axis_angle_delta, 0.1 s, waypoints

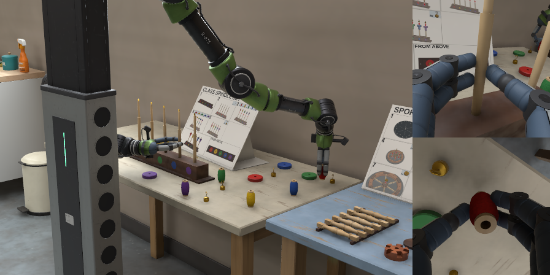R 587 -476 63, -4 -3 -100, -86 -51 5, 18, tips 0 -18 145, 12 18 146, -12 17 146. L 345 26 117, 86 -51 6, -52 -86 2, 9, tips 0 13 146, 12 -13 147, -12 -14 146. Base. Camera -1176 -1563 740, 70 66 -26, 69 -73 0

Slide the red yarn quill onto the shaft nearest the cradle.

right position: -2.1 6.9 4.8; rotation: 0.01 0.00 1.00 5.0; gripper: 0.3; thumb: 0.0 1.3 -0.5; index: 0.0 -1.0 -0.3; middle: 0.0 -1.2 -0.4
left position: -0.2 0.2 0.0; gripper: 2.3; thumb: 0.0 1.0 0.0; index: 0.0 -0.8 0.0; middle: 0.0 -0.9 0.0
base: 0.0 -0.1 0.0
